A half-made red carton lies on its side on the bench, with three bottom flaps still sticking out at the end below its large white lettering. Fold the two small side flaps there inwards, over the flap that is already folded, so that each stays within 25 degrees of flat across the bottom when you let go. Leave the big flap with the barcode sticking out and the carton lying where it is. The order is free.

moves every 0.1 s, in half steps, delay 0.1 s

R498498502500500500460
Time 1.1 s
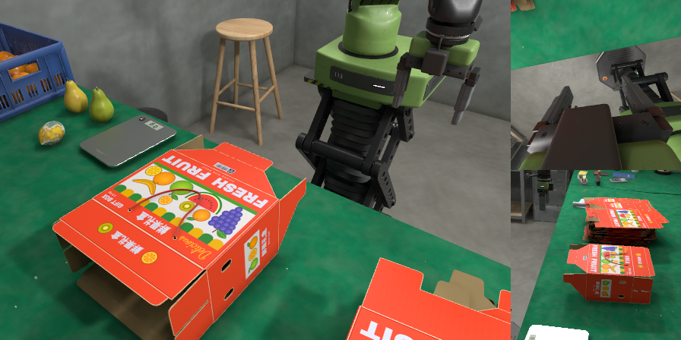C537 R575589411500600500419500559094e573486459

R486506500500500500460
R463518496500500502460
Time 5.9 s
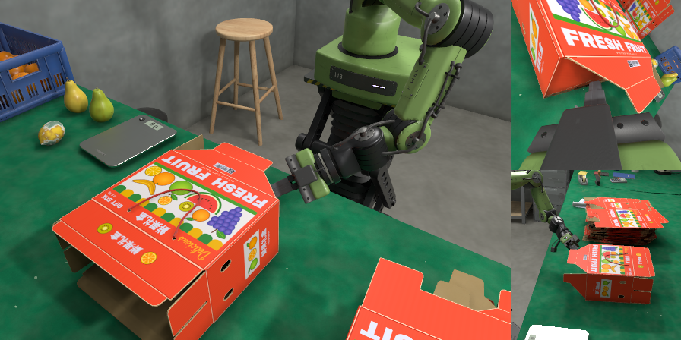C537 R501630401411545489459435564000e584554424

R552492547501498467500e501420508
R536494549501500465500
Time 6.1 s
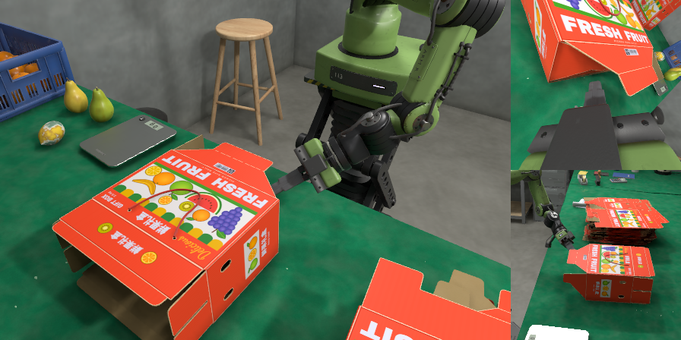C537 R508629407419557488450441563000e585541425

R522494549501498464500
R507496549501498464500
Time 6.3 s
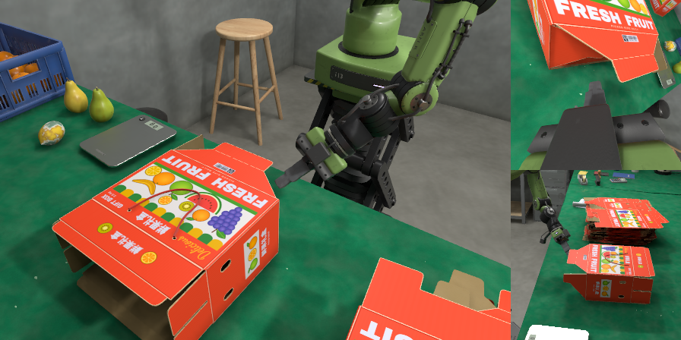C537 R510629411425565488444446562000e584537425

R495496549499498464500
R483496551499498464500
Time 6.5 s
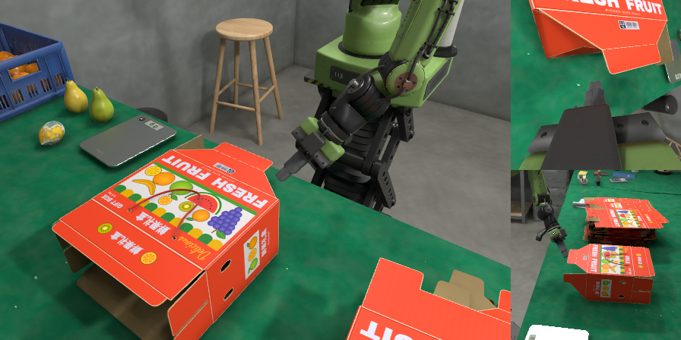C537 R511629416434574488436454562000e578528427

R471496551499498464500
R457496553499498464500
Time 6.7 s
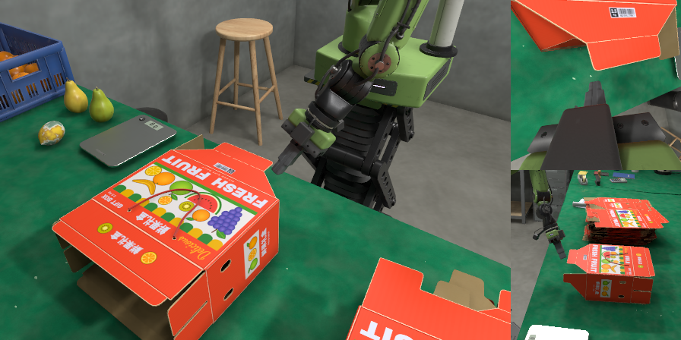C537 R507628422447584487429465561000e561518431

R446496557499496466500
R438496560497496466500
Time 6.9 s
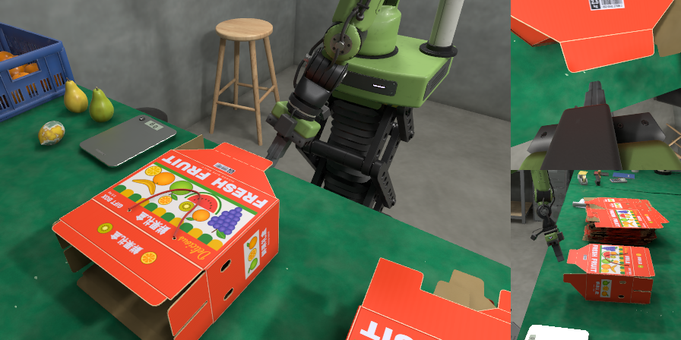C537 R502628428459590486424475560000e547514437

R435496563497496464500
R431496565495496464500
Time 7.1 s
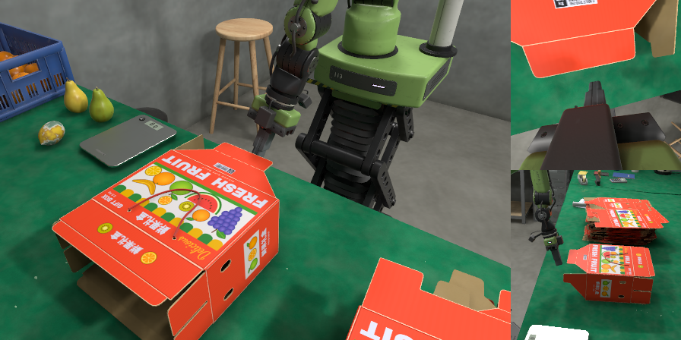C537 R495628435471594484421485560000e533511445

R429496567495496466500
R432496569493496469500
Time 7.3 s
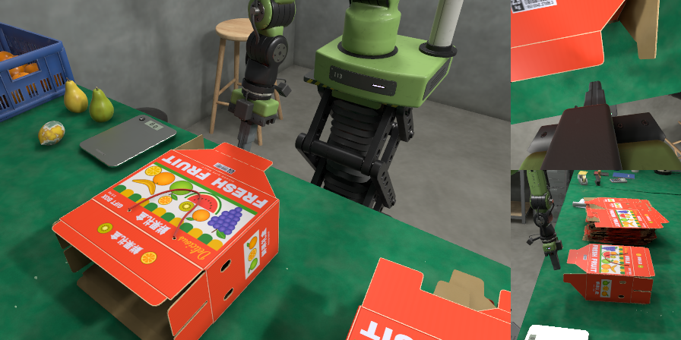C537 R489628440480596483420494559000e526511450

R431498565494498471500
R426496556490498475500
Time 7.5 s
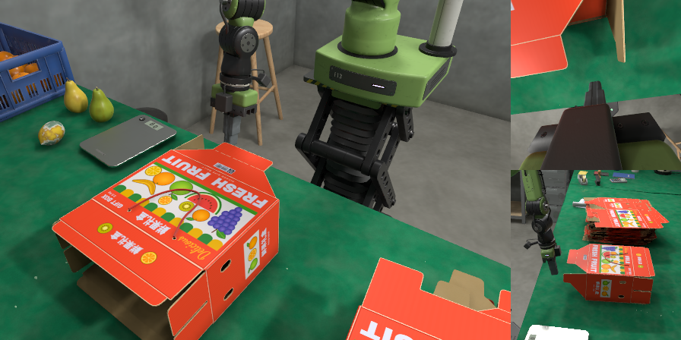C537 R481628447491598480419505558000e516512459

R424494544488498477500
R430494521485498482500
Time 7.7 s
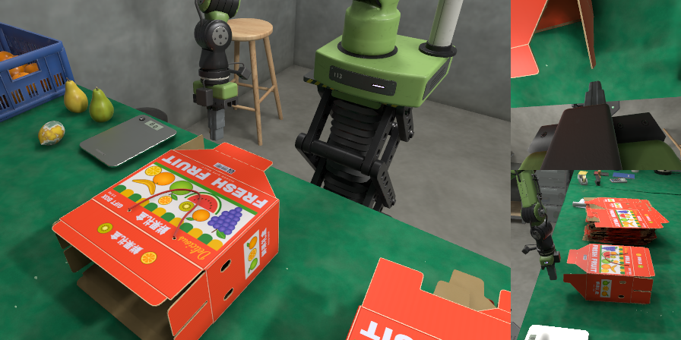C537 R471627453503597476419517557000e504518472

R443496497484498488500
R468496491489500496500
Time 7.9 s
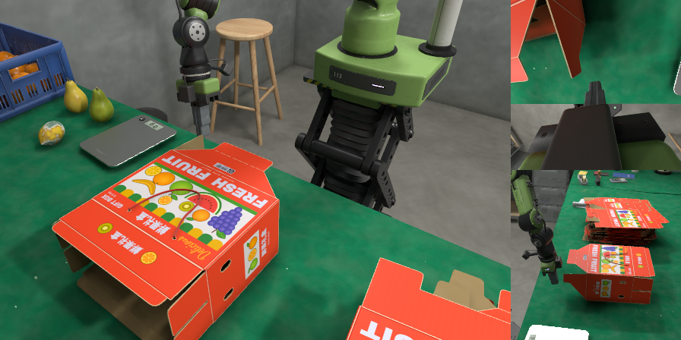C537 R464627453508595470420524555000e499523478

hold
hold
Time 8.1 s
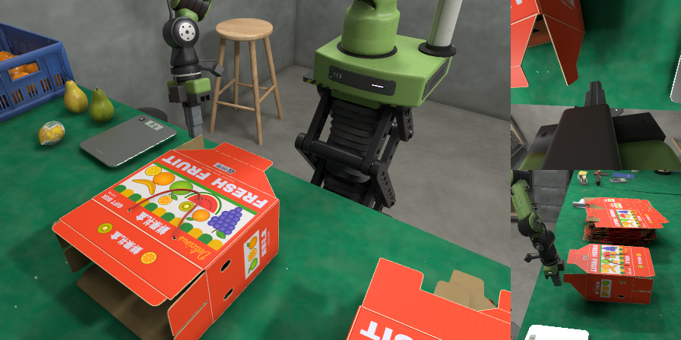C537 R463627453509595469420525555000e498524480

hold
hold
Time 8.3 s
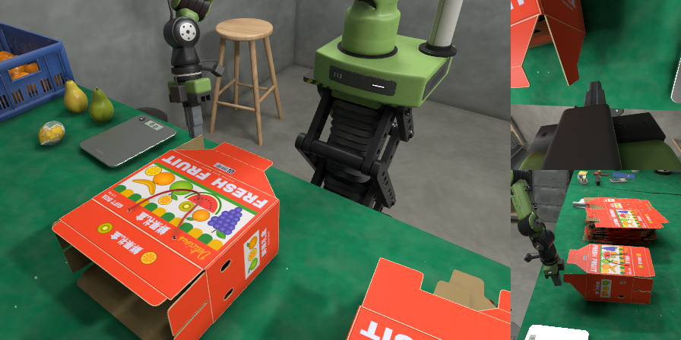C537 R463627453508595469420525555000e498524480

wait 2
R502498500
hold
R502498500
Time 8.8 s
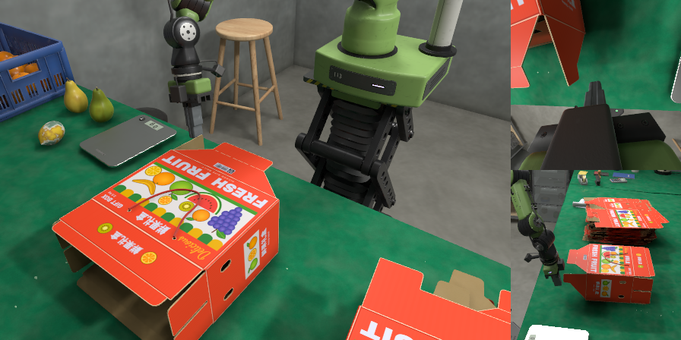C537 R463627452508595469420525555000e498524479

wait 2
R501502480494500501500
R504506459490500501500
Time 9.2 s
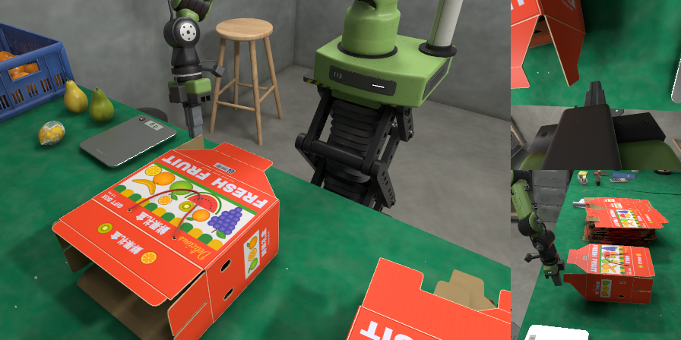C537 R463627452508594468420525555000e498525479

R518504457490500501500
R530502459490500500500
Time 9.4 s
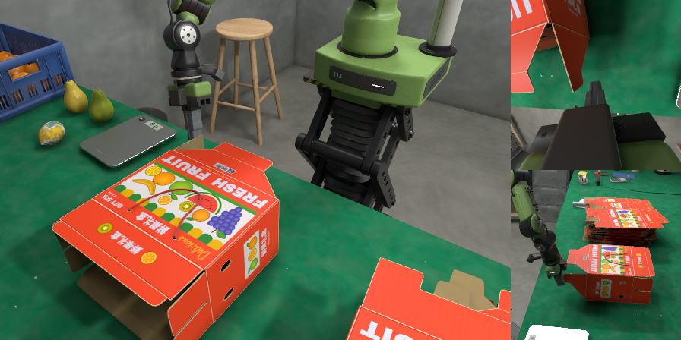C537 R463628447508593464420527554000e498526478

R536500458481500497500
R538502458473500494500
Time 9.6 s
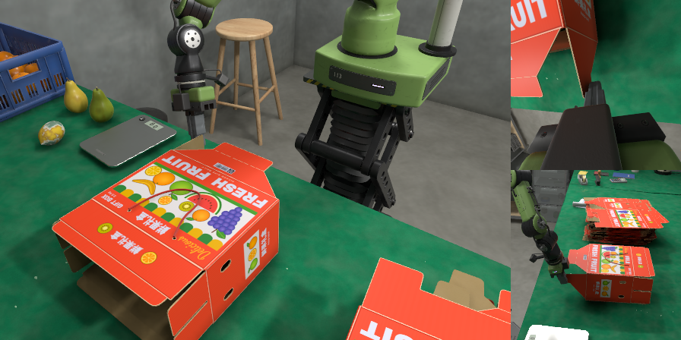C537 R467629442508591460420530552000e498526477

R530502461469500495500
R522500460467500495500
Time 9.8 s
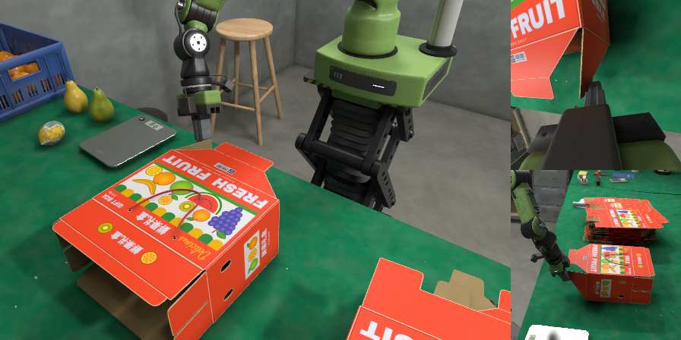C537 R471629437510586450421537549000e497528480

R516500459467500493500
R510500458467500493500
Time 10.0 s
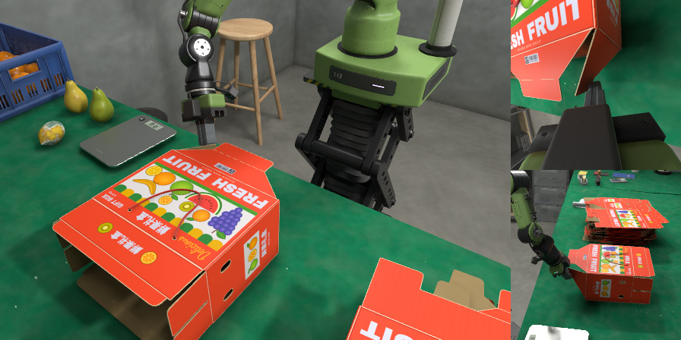C537 R473629433512579440422545544000e494533483

R506500459467502495500
R502500461467502495500
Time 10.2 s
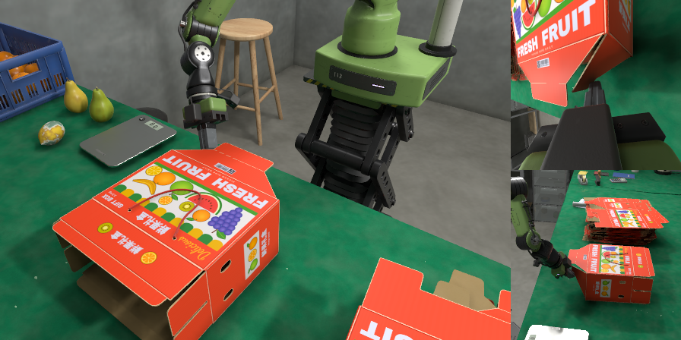C537 R474630429514573433423550539000e493536484

R498500462467500495500
R495500464467500495500
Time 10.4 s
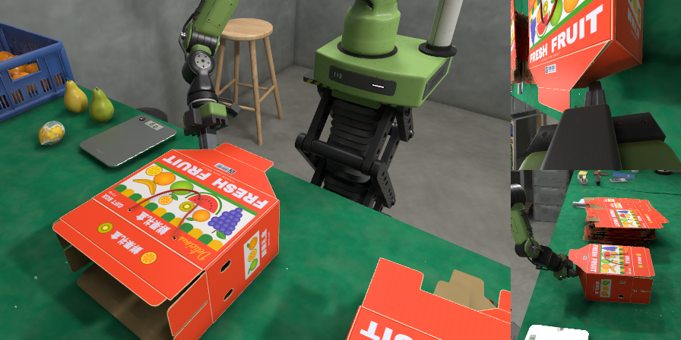C537 R474630424514564424424556533000e491542487

R492500471467500493500
R492498477471500494500
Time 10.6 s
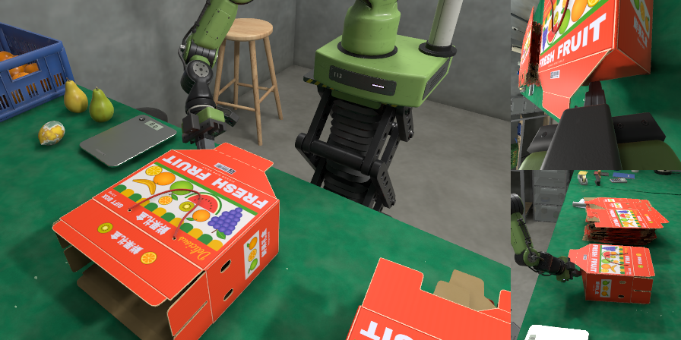C537 R473630420516553417426562525000e490551491

R496498488481500497500
hold
